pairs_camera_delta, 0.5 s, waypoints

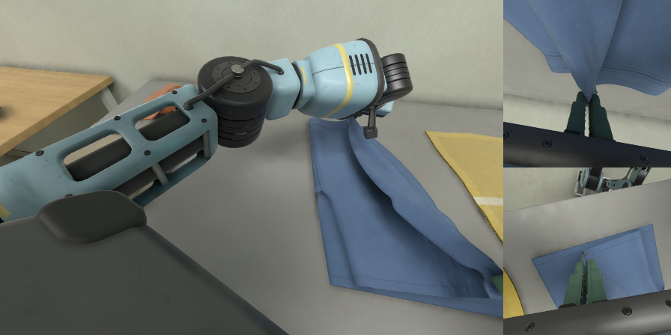R 331 150 238, -28 67 69, -95 -31 -8, 4. L 304 -161 566, 21 3 98, -95 -24 21, 7. Base. Head 32 48. Camera 379, 0 -66 -75

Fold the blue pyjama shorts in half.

R: position x=+15 y=+21 z=+18 rotation rx=+2.8 ry=-1.2 rz=+1.9 grip=-3 | L: position x=+4 y=+8 z=+9 rotation rx=+0.0 ry=+0.9 rz=+0.8 grip=-3
